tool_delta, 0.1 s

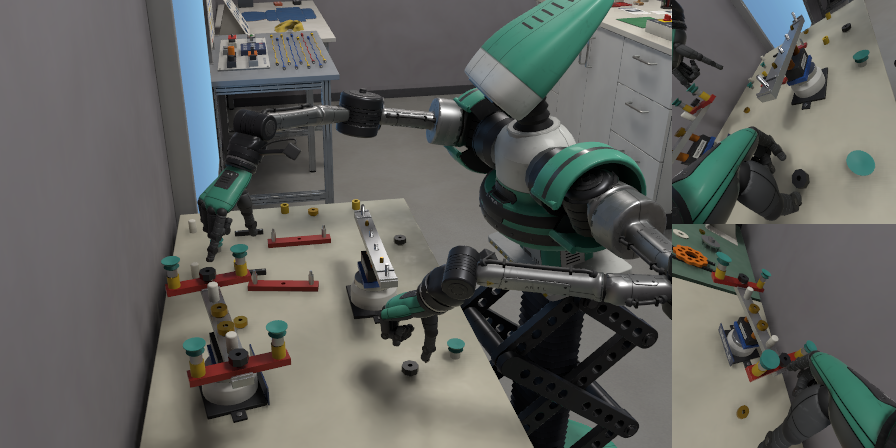R -207 602 1159, 0 100 0, -57 0 -82, 72, tips 15 -12 123, 15 106 123, 6 44 77, -10 40 70, -21 38 63. L 109 727 999, 0 100 0, 71 0 -70, 31, tips 15 -15 125, 15 -78 126, 6 -43 74, -10 -40 66, -21 -39 60. Base. Camera 786, -1 44 90, 100 3 0

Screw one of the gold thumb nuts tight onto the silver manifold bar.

R500500500500500500497t500503501i500497501m500500497r500501496l500501496 L500500500500500500499t500500500m500500500r500500500l500500500 B500500500
